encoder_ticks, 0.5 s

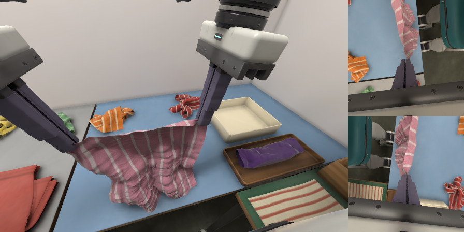R joints 132 45 -95 115 131 -92 -17, 329 -136 251, 0 14 -99, 100 -1 -1, 2. L joints 138 42 -102 113 -47 89 -22, 334 129 251, -1 -13 -99, -100 2 0, 2. Torso joints 223. Base. Head -15 42. Camera 151 -22 439, 72 -19 -67, -26 -97 0
3554,2559,968,3354,3534,997,1856,2,3613,2531,891,3338,1513,3062,1801,2,223,0,0,2048,1876,2525

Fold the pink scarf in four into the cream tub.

3469,2541,914,3313,3432,1054,1796,0,3535,2505,827,3294,1427,2994,1742,0,222,0,0,2048,1876,2525
